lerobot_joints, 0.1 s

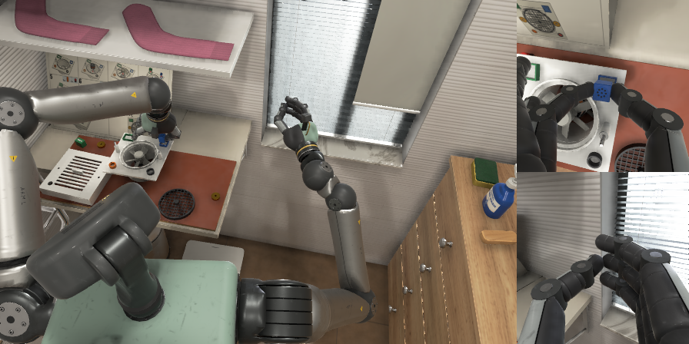R joints 19 37 9 130 -37 -32 149, 635 -262 230, 95 30 10, 30 -95 7, 0, tips 0 -8 145, 23 2 146, 0 7 147, -23 2 146. L joints 138 9 -129 93 -63 24 -110, 623 102 115, 35 14 -93, -9 -98 -19, 12, tips 0 16 145, 23 -78 145, 0 -14 146, -23 -77 145. Torso joints 564. Base. Camera -184 -181 944, 63 -1 -77, 2 -100 2
{"right_j1.pos": 18.8, "right_j2.pos": 37.0, "right_j3.pos": 9.3, "right_j4.pos": 129.5, "right_j5.pos": -37.4, "right_j6.pos": -32.2, "right_j7.pos": 149.0, "right_grip.pos": 0, "right_thumb_x.pos": 0.0, "right_thumb_y.pos": -7.9, "right_thumb_z.pos": 144.5, "right_index_x.pos": 23.0, "right_index_y.pos": 2.2, "right_index_z.pos": 145.7, "right_middle_x.pos": 0.0, "right_middle_y.pos": 6.6, "right_middle_z.pos": 147.4, "right_ring_x.pos": -23.0, "right_ring_y.pos": 2.2, "right_ring_z.pos": 145.7, "left_j1.pos": 138.3, "left_j2.pos": 9.1, "left_j3.pos": -129.2, "left_j4.pos": 92.8, "left_j5.pos": -63.2, "left_j6.pos": 24.1, "left_j7.pos": -110.1, "left_grip.pos": 10, "left_thumb_x.pos": 0.0, "left_thumb_y.pos": 15.5, "left_thumb_z.pos": 144.6, "left_index_x.pos": 23.0, "left_index_y.pos": -78.0, "left_index_z.pos": 145.0, "left_middle_x.pos": 0.0, "left_middle_y.pos": -14.4, "left_middle_z.pos": 146.0, "left_ring_x.pos": -23.0, "left_ring_y.pos": -77.4, "left_ring_z.pos": 145.4, "t1.pos": 564.3, "forward.pos": 0.0, "left.pos": 0.0, "turn_left.pos": 0.0}

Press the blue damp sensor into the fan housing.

{"right_j1.pos": 18.8, "right_j2.pos": 37.0, "right_j3.pos": 9.3, "right_j4.pos": 129.5, "right_j5.pos": -37.4, "right_j6.pos": -32.2, "right_j7.pos": 148.9, "right_grip.pos": 0, "right_thumb_x.pos": 0.0, "right_thumb_y.pos": -5.2, "right_thumb_z.pos": 143.6, "right_index_x.pos": 23.0, "right_index_y.pos": 1.9, "right_index_z.pos": 145.6, "right_middle_x.pos": 0.0, "right_middle_y.pos": 3.3, "right_middle_z.pos": 146.2, "right_ring_x.pos": -23.0, "right_ring_y.pos": 1.9, "right_ring_z.pos": 145.6, "left_j1.pos": 138.4, "left_j2.pos": 9.1, "left_j3.pos": -129.1, "left_j4.pos": 93.0, "left_j5.pos": -63.1, "left_j6.pos": 23.8, "left_j7.pos": -109.9, "left_grip.pos": 0, "left_thumb_x.pos": 0.0, "left_thumb_y.pos": 0.8, "left_thumb_z.pos": 138.9, "left_index_x.pos": 23.0, "left_index_y.pos": -77.7, "left_index_z.pos": 145.2, "left_middle_x.pos": 0.0, "left_middle_y.pos": 8.3, "left_middle_z.pos": 136.1, "left_ring_x.pos": -23.0, "left_ring_y.pos": -77.3, "left_ring_z.pos": 145.5, "t1.pos": 564.3, "forward.pos": 0.1, "left.pos": 0.0, "turn_left.pos": 0.0}
